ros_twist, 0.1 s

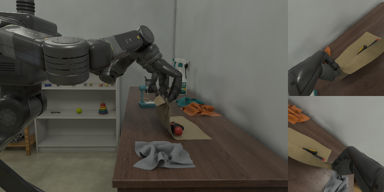R 555 -167 954, -1 0 -100, 100 -1 -1, 0, tips 14 39 125, 19 47 124, 3 50 126, -13 47 122, -28 49 110. L 551 70 926, 0 0 -100, -100 1 0, 0, tips 15 -34 125, 21 -48 125, 5 -49 126, -13 -47 122, -27 -49 109. Base. Camera 429 -964 1108, 5 98 -18, 100 -4 1

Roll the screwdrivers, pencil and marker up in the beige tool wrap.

right_twist: {linear: {x: 0.049, y: 0.002, z: -0.023}, angular: {x: 0.00, y: 0.00, z: 0.00}}
right_gripper: {position: 0.000}
right_thumb: {thumb_x: 0.000, thumb_y: 0.000, thumb_z: 0.000}
right_index: {index_x: 0.000, index_y: 0.000, index_z: 0.000}
right_middle: {middle_x: 0.000, middle_y: 0.000, middle_z: 0.000}
right_ring: {ring_x: 0.000, ring_y: 0.000, ring_z: 0.000}
right_little: {little_x: 0.000, little_y: 0.000, little_z: 0.000}
left_twist: {linear: {x: 0.038, y: -0.002, z: -0.019}, angular: {x: -0.01, y: -0.03, z: 0.04}}
left_gripper: {position: 0.000}
left_thumb: {thumb_x: 0.000, thumb_y: 0.000, thumb_z: 0.000}
left_index: {index_x: 0.000, index_y: 0.000, index_z: 0.000}
left_middle: {middle_x: 0.000, middle_y: 0.000, middle_z: 0.000}
left_ring: {ring_x: 0.000, ring_y: 0.000, ring_z: 0.000}
left_little: {little_x: 0.000, little_y: 0.000, little_z: 0.000}
cmd_vel: {linear: {x: 0.000, y: 0.000}, angular: {z: 0.00}}
